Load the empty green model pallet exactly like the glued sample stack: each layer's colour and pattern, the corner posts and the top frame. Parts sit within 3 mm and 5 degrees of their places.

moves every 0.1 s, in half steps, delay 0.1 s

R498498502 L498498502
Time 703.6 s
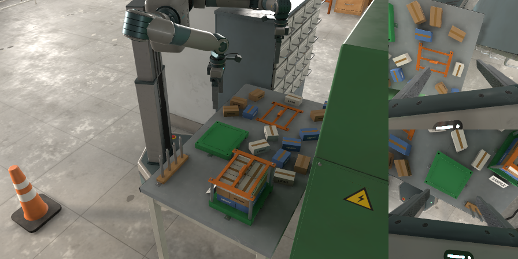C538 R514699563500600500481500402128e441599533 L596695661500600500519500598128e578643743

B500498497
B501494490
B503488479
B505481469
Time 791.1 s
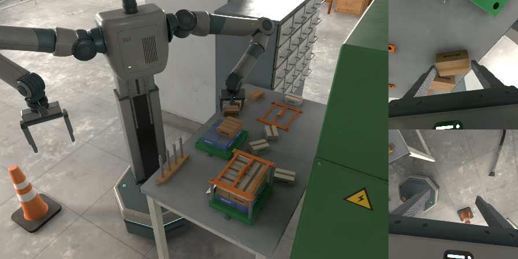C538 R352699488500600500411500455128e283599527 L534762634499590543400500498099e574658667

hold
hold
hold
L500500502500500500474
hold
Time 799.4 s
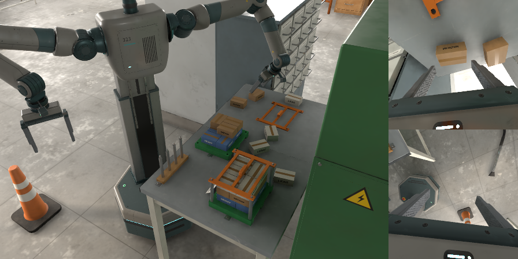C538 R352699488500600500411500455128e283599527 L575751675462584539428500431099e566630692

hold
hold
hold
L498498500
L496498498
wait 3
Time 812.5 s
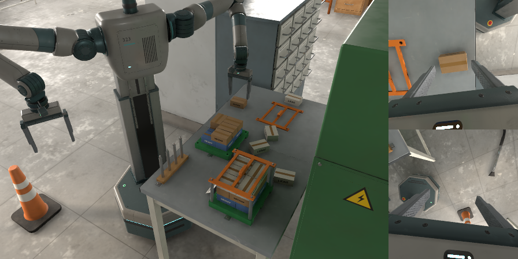C538 R352699488500600500411500455128e284599527 L547752654500600500413500549099e540634722

L498524504
L500540504
L500548502
L500548502
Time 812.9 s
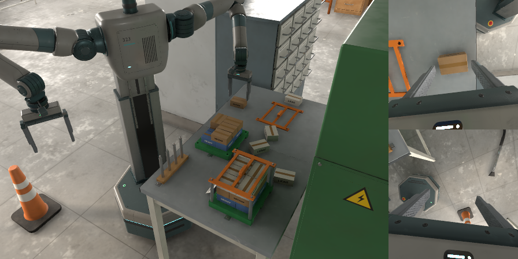C538 R352699488500600500411500455128e284599527 L547755655500600500413500549099e541635721

L500542500e526512478
L498528500e528502474
L500518502e524496476
Le516494484
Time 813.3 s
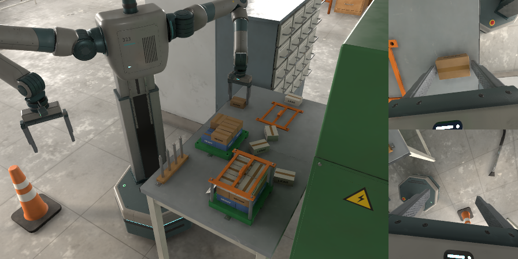C538 R352699488500600500411500455128e283599527 L547762654500600500413500549099e545638718

hold
hold
L498500502500500500474
hold
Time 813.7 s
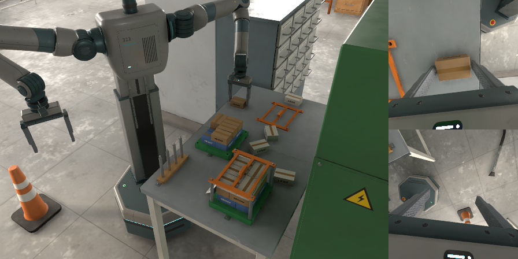C538 R352699488500600500411500455128e284599527 L547763655500600500413500549099e547637716

hold
hold
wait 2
L498488502
L500474500
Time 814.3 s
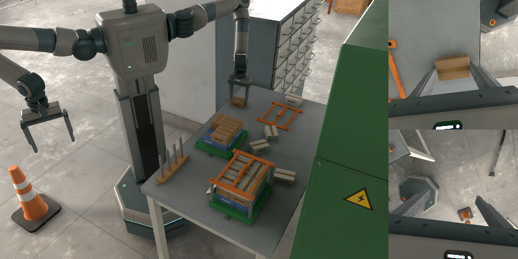C538 R352699488500600500411500455128e284599527 L547763655500600500413500549083e547637716

L500448494500498500500
L504426484500494500500
L510410458500486500500
L515406432500476500500e504498496
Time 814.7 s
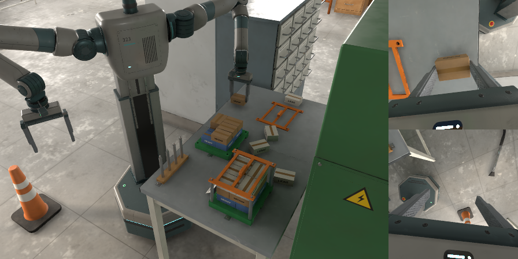C538 R352699488500600500411500455128e284599527 L547755653500600500412500548083e545634718

L519414404500468500500e530518472
L521424386500460500500
L517436374500456500500
L512444368500452500500
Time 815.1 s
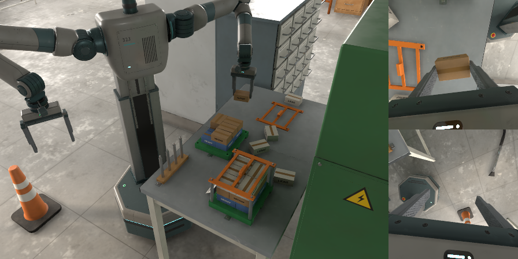C538 R352699489500600500411500455128e283599527 L551742638500600500405500531083e548635715

L502452368498450500500
L491456372498450500500
L481462378498450500500
L473466382498450500500
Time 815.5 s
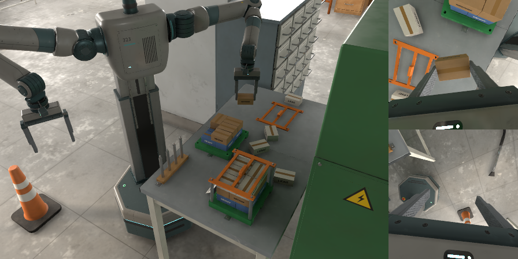C538 R352699488500600500411500455128e284599527 L552734618500600500400500505083e561638699

L463472388500450500500
L457474392500450500500
L445476397500450500500
L437478401498450500500e544494354
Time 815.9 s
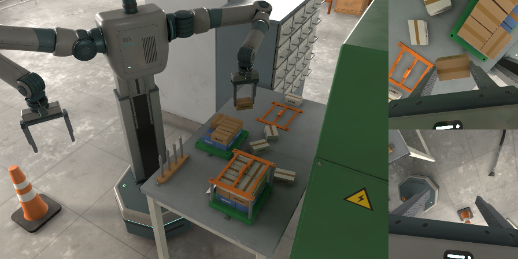C538 R352699488500600500411500455128e283599527 L547730599500600500403500477083e572639679

L427478407498450500500
L419478411498448500500
L407482417500448500500
L399484421500448500500
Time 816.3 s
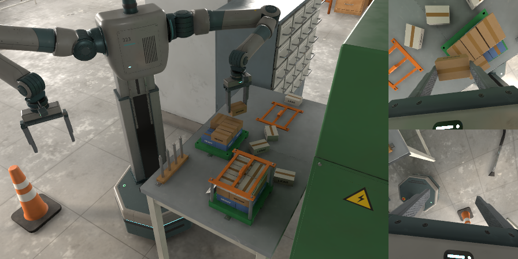C538 R352699488500600500411500455128e283599527 L536727584501600499413500451083e579639657

L389490427500450500500
L381496433498450502500e488508326
L379506441498452502500
L383516449498454502500
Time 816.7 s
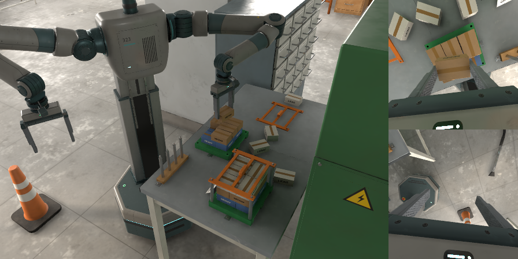C538 R352699488500600500411500455128e283599527 L516726570501600499432500427083e580640623

L398528463500462502500
L420536473500472502500
L448536485
L472532494498492500500
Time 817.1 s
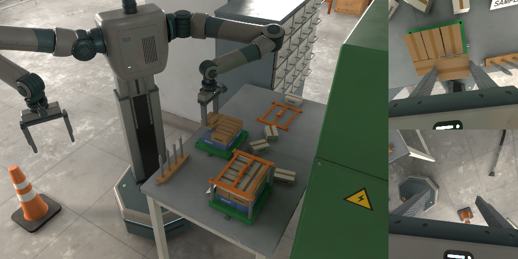C538 R351699488500600500411500455128e283599527 L503730565501600500445500417083e576645607

L490520500498496500500
hold
L500502502
hold
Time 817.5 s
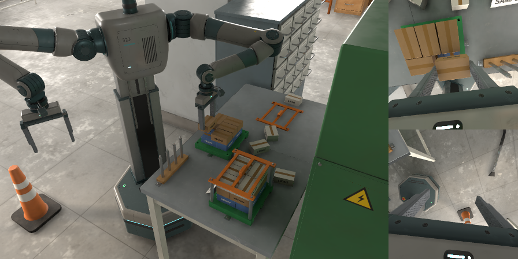C538 R352699488500600500411500455128e283599527 L501734564501600499447500415083e574649603

hold
L500510502
L502522504e498506498
L504536504e496514498
L504544502500500500500e496524500
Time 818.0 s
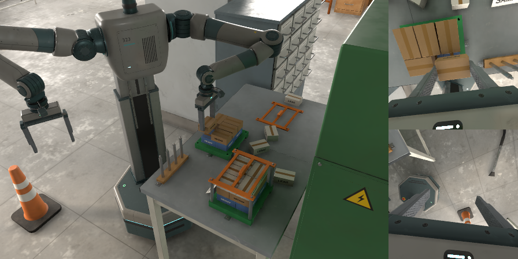C538 R352699488500600500411500455128e283599527 L501736564501600500447500415083e574650602

L506546500e496528502
L506542498
L504532498
L502526500
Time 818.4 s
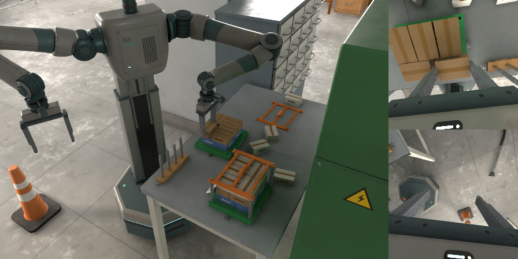C538 R352699488500600500411500455128e283599527 L502744564501600500447500415083e574654603

L502516502
L502510502
hold
hold
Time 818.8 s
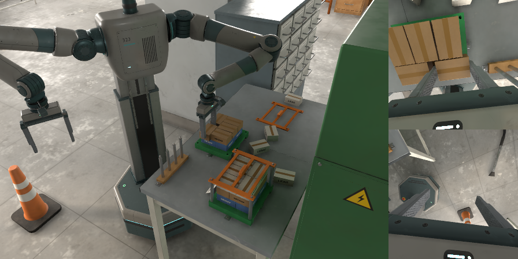C538 R352699488500600500411500455128e283599527 L502746564501600500447500415083e573656603

L500500502
hold
hold
L500500502500500500510
L500500502500500500508
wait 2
